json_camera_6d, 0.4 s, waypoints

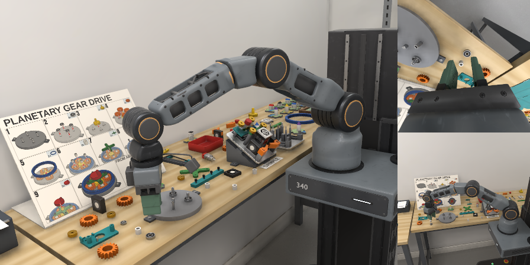R -105 163 861, 7 95 30, 6 30 -95, 31. Base. Camera 482, -7 -95 -29
{"arm": {"position": [-0.105, 0.163, 0.861], "rotation": [0.995, -0.087, 0.040, 0.065, 0.297, -0.953], "gripper": 0.031}, "base": [0.000, 0.000, 0.000]}

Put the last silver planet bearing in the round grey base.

{"arm": {"position": [-0.114, 0.195, 0.864], "rotation": [0.995, -0.088, 0.041, 0.065, 0.295, -0.953], "gripper": 0.031}, "base": [0.000, 0.000, 0.001]}
